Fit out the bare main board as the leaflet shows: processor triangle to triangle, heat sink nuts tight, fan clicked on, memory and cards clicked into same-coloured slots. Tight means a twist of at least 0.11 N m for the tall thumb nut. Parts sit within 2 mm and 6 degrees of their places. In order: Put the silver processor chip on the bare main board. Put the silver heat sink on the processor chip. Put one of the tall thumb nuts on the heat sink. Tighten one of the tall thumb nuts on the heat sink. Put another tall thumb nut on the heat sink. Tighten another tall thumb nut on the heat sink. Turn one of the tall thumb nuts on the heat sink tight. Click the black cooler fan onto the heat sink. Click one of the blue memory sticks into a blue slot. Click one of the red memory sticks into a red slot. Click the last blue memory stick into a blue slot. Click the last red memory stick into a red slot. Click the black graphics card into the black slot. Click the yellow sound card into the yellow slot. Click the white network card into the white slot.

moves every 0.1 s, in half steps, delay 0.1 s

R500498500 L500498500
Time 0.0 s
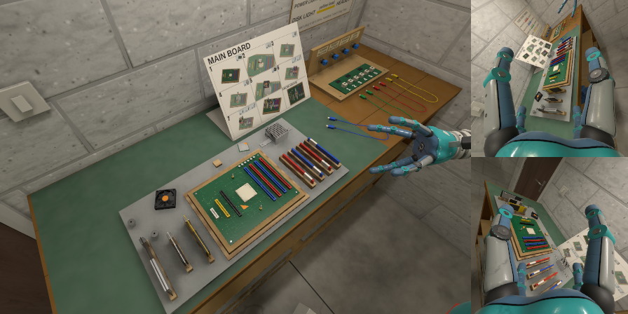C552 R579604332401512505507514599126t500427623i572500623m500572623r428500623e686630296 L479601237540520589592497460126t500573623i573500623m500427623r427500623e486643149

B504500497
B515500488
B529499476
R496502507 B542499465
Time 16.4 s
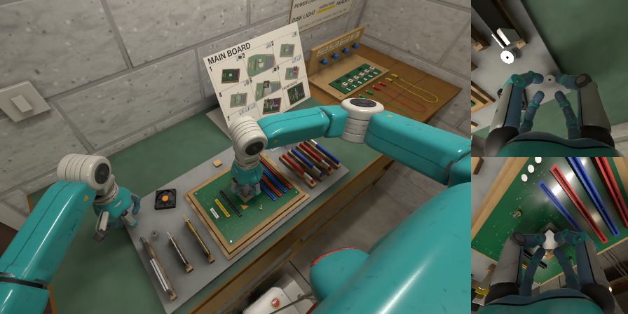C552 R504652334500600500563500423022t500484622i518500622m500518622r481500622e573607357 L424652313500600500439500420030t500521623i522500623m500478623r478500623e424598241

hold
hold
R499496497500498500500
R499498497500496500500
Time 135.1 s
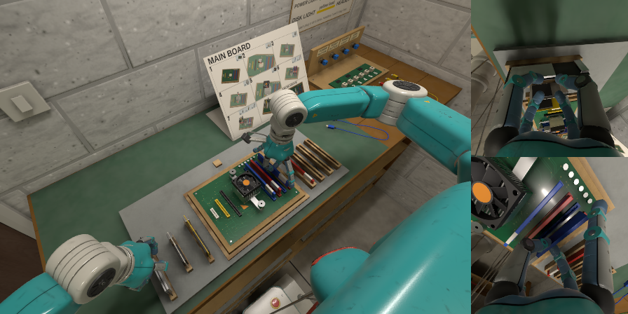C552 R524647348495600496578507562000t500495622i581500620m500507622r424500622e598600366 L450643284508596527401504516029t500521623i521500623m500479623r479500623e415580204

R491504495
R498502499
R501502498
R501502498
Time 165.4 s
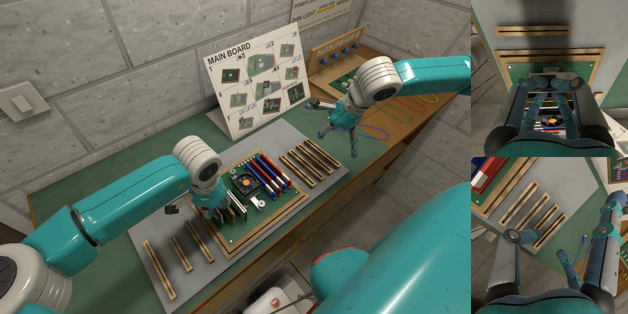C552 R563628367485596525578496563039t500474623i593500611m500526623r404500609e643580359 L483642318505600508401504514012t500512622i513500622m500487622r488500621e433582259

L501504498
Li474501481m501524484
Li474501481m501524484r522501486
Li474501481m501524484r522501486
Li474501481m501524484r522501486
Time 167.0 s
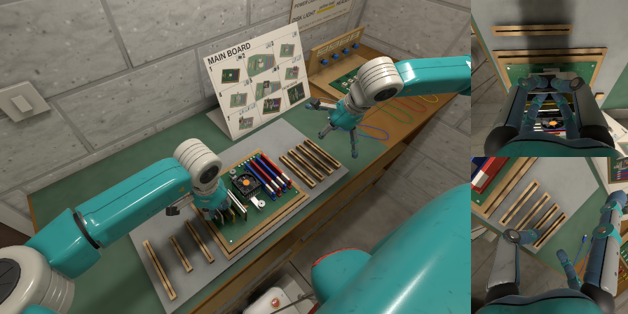C552 R563628366485596525578496563039t500474623i593500611m500526623r404500609e643580359 L483644318505600508401504515012t500512622i512500622m500487622r488500621e433584259

L501500498
L499494497
hold
R501496498502500501500
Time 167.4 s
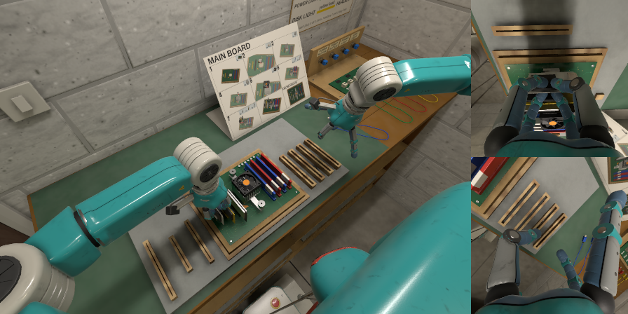C552 R563628367485596525578496563039t500474623i593500611m500526623r404500609e643580359 L483643318505600508401504515012t500512622i513500622m500487622r488500621e433583259

hold
hold
L499494497t500487492i480500487m500519488r518500489
L499492497t500495498i493500497m500507497r507500497
Lt500501500i501500500m500499500r499500500
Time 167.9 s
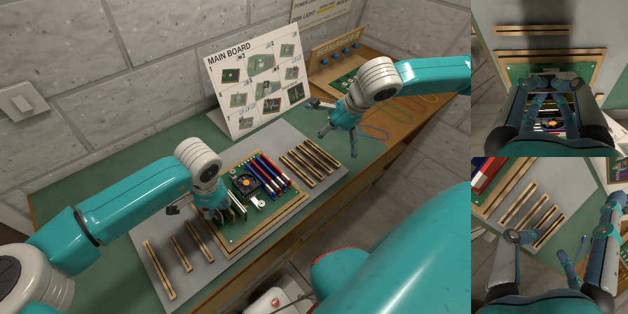C552 R563628367485596525578496563039t500474623i593500611m500526623r404500609e643580359 L483643318505600508401504514012t500512622i513500622m500487622r487500621e433583259

L499490497t500502500i502500500m500498500r498500500
L499482497t500502499i503500499m500498499r498500499
L499474495t500499499i499500499m500502499r502500499
L490462485502500501500t500504500i505500500m500497500r497500500
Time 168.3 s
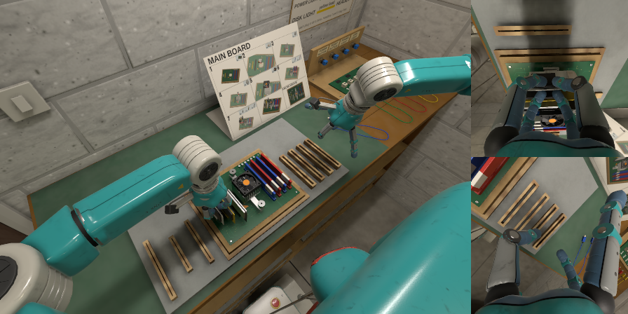C552 R563628367485596525578496563039t500474623i593500611m500526623r404500609e643580359 L483641318505600508401504514018t500515622i515500622m500484622r484500622e433583259

L480456472504500505500t500510501i511500501m500491501r490500501
L463460452509500508500t500511501m500490501
L452468436511498509500m500492501r492500501
L445476428510498511500i504500500
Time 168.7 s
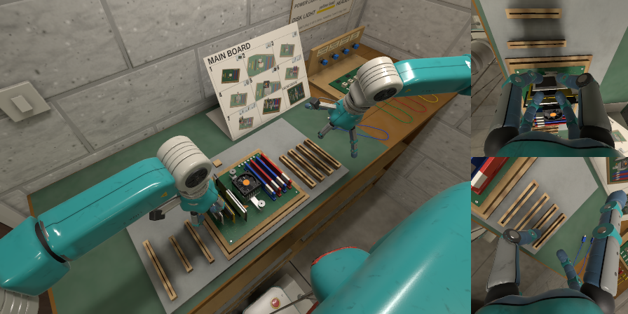C552 R563628367485596525578496563039t500474623i593500611m500526623r404500609e643580359 L476633310501599513401499514034t500524623i524500623m500477623r477500622e428577252

L444480425512498512500i502500500
L445482428512500512500r498500500
L446484431512500512500
L458488442509498508500e482482420
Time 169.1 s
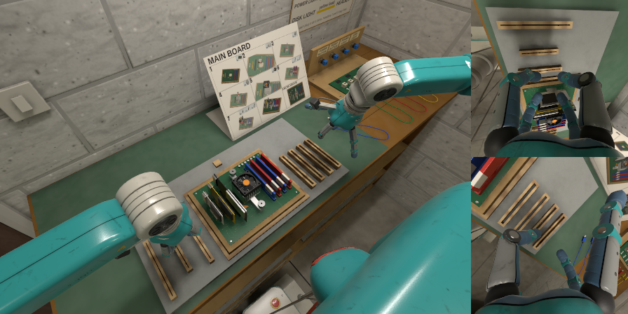C552 R563628367485596525578496563039t500474623i593500611m500526623r404500609e643580359 L464629295492597522401489513039t500526623i526500623m500474623r474500623e419573233

L471492459506498506500e489482440
L484494479502500504500
hold
hold
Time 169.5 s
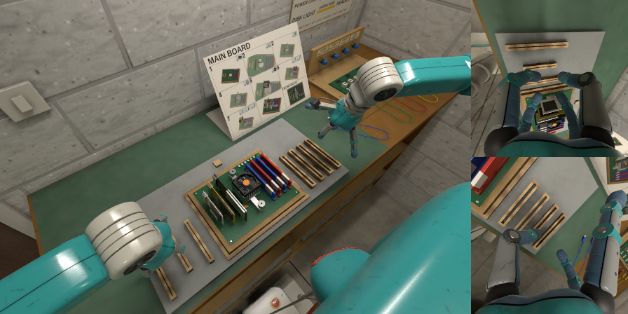C552 R563628367485596525578496563039t500474623i593500611m500526623r404500609e643580359 L458628288488596526402485511039t500526623i526500623m500474623r473500623e417570220

hold
hold
hold
hold
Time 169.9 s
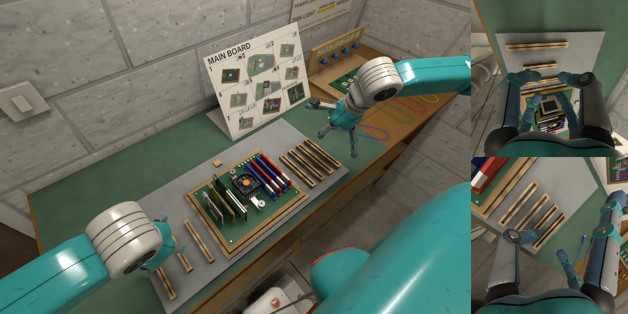C552 R563628367485596525578496563039t500474623i593500611m500526623r404500609e643580359 L458628288488596526402485511039t500526623i526500623m500474623r473500623e417570220

hold
L501498498
hold
hold
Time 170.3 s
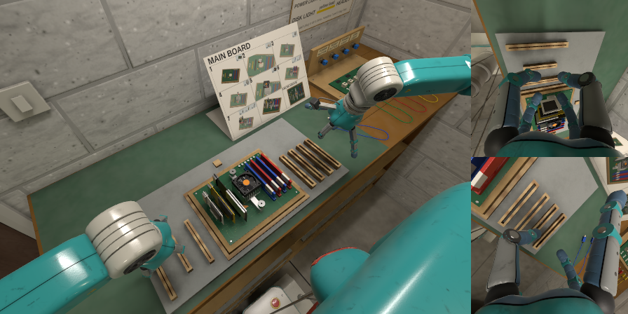C552 R563628367485596525578496563039t500474623i593500611m500526623r404500609e643580359 L458628288488596526402485511039t500526623i526500623m500474623r473500623e417570220

done
